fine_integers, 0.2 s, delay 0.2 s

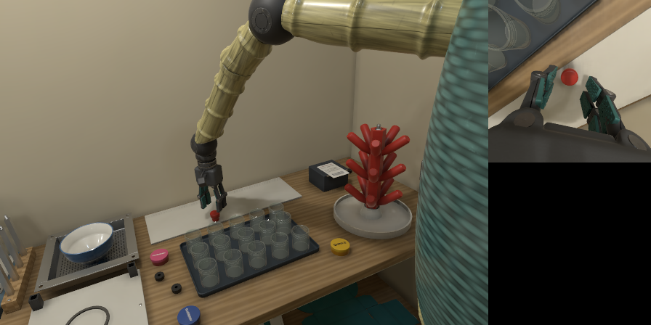R 898 -99 77, 0 0 -100, 94 34 0, 54. Camera 72 430 673, 70 -58 -42, -67 -74 -9
89754,-9872,7726,18100,25652,17,5370

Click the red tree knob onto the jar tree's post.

89750,-9926,3621,18100,25652,21,5370
